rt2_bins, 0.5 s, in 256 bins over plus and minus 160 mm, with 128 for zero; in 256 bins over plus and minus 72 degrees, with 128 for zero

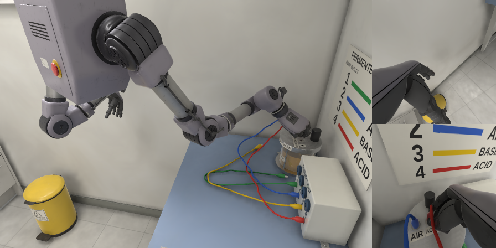R 629 -443 168, 55 -3 -84, -10 -100 -2, 7, tips 15 35 124, 21 59 126, 5 54 125, -12 43 56, -28 41 51. L 211 307 154, -47 -2 -88, -78 -47 42, 96, tips 15 12 123, 26 -105 124, 5 -106 125, -16 -106 122, -40 -102 103. Base. Camera -289 -712 713, 61 62 -50, 70 -72 -4

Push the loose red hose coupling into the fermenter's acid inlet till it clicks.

0 128 129 126 128 128 128 255 128 128 128 128 128 128 128 128 128 128 128 128 128 128 128 128 128 128 128 128 128 0 128 128 128 128 128 128 128 128 128 128 128 128 128 128 128 128 128 128
